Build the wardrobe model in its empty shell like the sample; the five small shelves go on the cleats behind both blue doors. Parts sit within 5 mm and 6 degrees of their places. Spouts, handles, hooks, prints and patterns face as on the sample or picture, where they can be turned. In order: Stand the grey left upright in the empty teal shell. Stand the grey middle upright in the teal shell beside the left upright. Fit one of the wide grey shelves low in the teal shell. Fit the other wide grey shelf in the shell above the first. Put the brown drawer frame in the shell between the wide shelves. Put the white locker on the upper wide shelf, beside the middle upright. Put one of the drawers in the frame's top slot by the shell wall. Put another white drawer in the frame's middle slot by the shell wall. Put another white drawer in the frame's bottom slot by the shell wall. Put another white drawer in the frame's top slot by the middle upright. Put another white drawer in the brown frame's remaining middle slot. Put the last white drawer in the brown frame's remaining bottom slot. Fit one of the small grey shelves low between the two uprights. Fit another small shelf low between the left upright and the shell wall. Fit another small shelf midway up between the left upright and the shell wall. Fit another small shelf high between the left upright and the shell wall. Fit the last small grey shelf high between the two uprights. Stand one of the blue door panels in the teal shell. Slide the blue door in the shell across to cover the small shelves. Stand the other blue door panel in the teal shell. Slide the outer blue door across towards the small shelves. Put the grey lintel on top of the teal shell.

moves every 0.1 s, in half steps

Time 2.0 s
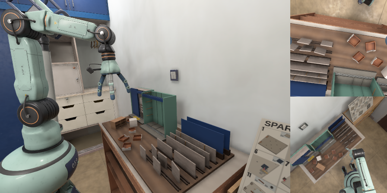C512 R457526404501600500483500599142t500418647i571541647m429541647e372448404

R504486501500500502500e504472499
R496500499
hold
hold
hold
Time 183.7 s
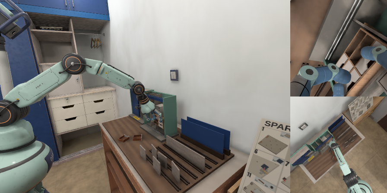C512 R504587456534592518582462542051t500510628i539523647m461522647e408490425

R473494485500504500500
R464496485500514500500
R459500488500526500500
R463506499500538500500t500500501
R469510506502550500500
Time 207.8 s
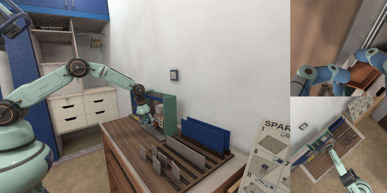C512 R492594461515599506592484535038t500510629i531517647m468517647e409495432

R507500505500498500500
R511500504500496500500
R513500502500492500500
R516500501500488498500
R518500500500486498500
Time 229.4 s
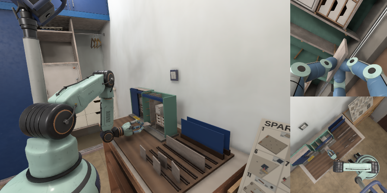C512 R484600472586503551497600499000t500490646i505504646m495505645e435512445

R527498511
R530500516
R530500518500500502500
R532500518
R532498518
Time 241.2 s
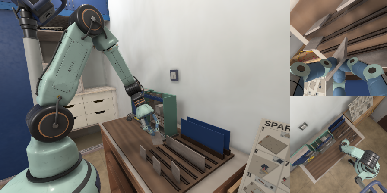C512 R500581405539585464555509583000t500489646i505504645m495504645e444456389

R468512566465454476500
R468512566465456476500
R470512563465456476500
R469514561465456476500
R467514562463454477500
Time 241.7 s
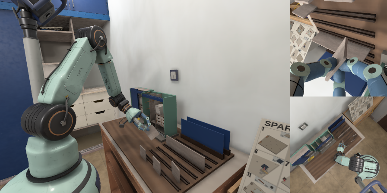C512 R493583423571560463522531592000t500489646i505504645m495504645e439465411

R467514562465456476500
R469514561465456476500
R469514561465456476500
R469512561465456476500
R469512559465454476500
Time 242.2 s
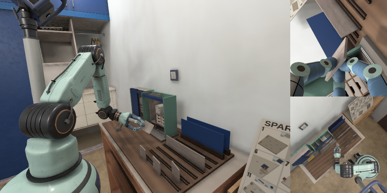C512 R485586440593532482495560580000t500489646i505504645m495504645e429480430

R471514559463454477500
R471514559462454475500
R471512561465454476500
R473512560465456476500
R473512558465456476500
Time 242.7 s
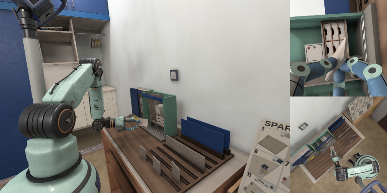C512 R478588458598510515484585550000t500489646i505504645m495504645e421495441

R473512558465454476500
R473510558463454477500
R475510556465456476500
R475510558465456476500
R481512559465456478500
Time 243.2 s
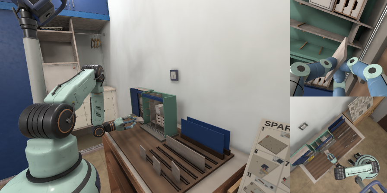C512 R470591475585501552491599512000t500489646i505504645m495504645e421503445

R498510553472464483500
R515508544481476487500
R527506533491488494500
R531506522
R523504512
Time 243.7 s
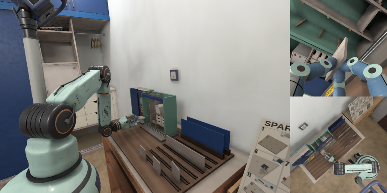C512 R475593485577502564498600499000t500489646i505504645m495504645e430505444

hold
hold
hold
hold
R509500502498498500500
R519500504
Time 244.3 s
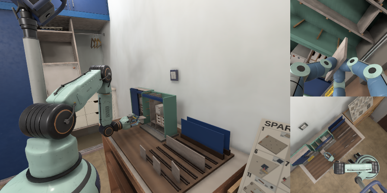C512 R476593486576503565497600499000t500489646i505504645m495504645e432505443

R528500509
R531500514498500502500
R532500518
R533500520
R532500518
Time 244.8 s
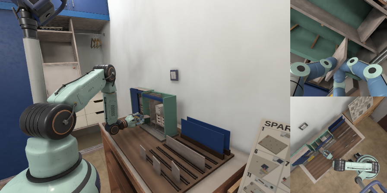C512 R485593490576504565496600498000t500489646i505504645m495504645e438504442

R532500518
R533500520
R533502520
R525502513
R518502509
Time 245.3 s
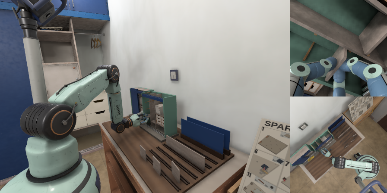C512 R493593494576504565496600498000t500489646i505504645m495504645e444505440

R507502505
hold
hold
hold
Rt500512494i486491491m514491491
Rt500501500i499500500m501500500
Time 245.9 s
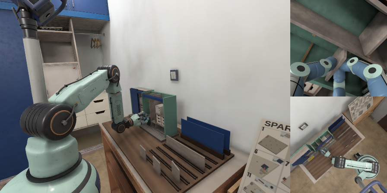C512 R493594495576504565496600498001t500489646i506504646m495504646e444506440

Rt500498500i502501500m498501500
Rt500496499i503502499m497502499
Rt500493499i507503499m492504499
Rt500492499i507503500m492503500
Rt500497500i507503501
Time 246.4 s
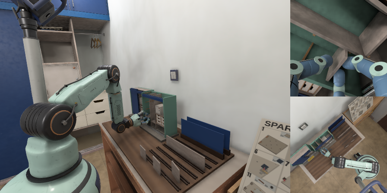C512 R493594495576504565496600498017t500480646i512508645m487508646e444506440

Rm496501501
R500502500
R500504500
R500506500
R500506500
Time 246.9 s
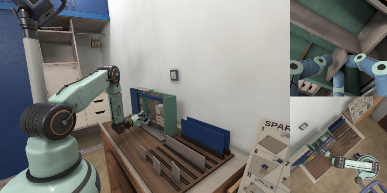C512 R493595495576504565496600498020t500482646i515510646m485509646e444507440

R500504500
hold
hold
R493500495
R486500491
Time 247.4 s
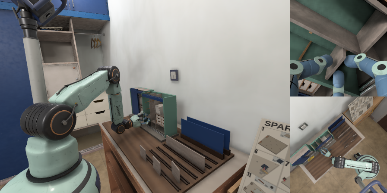C512 R492595494576504565496600498020t500482646i515510646m485509646e444507441

R482498489
R480496490
R484488491
R489482494
R498484500
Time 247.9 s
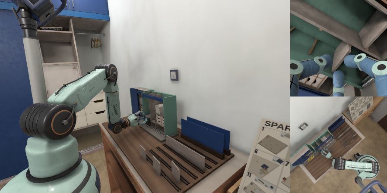C512 R488592492576504565496600498020t500482646i515510646m485509646e441504441

R509490506
R518494511
R521498512
R518502511
R513502505
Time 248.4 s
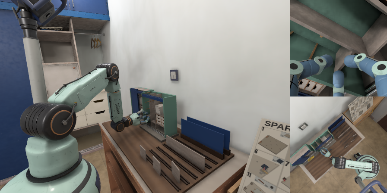C512 R493591494576504565496600498020t500482646i515510646m485509646e443503439

R507500503
R502500502
Ri501500501
hold
R498500498t500499500i503500501m499501500
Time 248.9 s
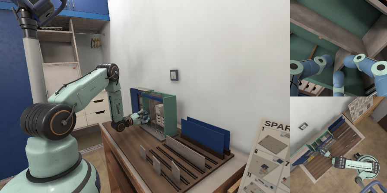C512 R493591495576504565496600498019t500482646i515509646m485509646e444504439

R486500493
R472500483
R460500473502502500500i500501500
R456500464506506501500
R474500450516518507500i499500500
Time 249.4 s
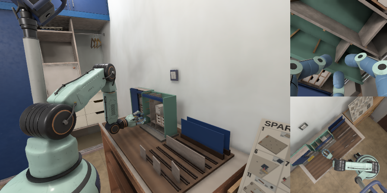C512 R484591487578503562495600502022t500481646i517510647m484510646e439503441

R496498440527530513500
R513496432534540516500
R520496429538546517500
R524496426540548518500
R524496426540548518500
